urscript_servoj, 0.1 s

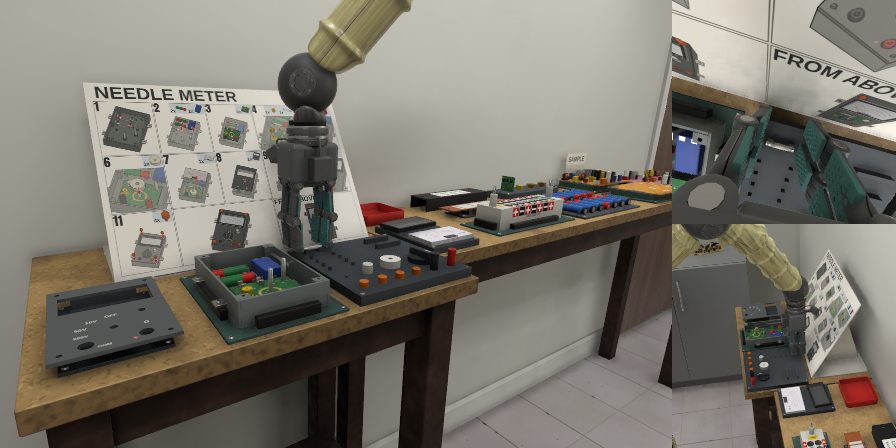R joints 137 23 15 107 -45 -41 50, 720 -262 24, 0 0 -100, -30 -95 0, 40. Torso joints 538. Camera 268 216 219, 61 -75 -26, -77 -64 2
servoj([2.3920, 0.4089, 0.2701, 1.8755, -0.7847, -0.7172, 0.8780])
rq_move(164)
set_torso([0.538])

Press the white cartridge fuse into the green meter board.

sync()
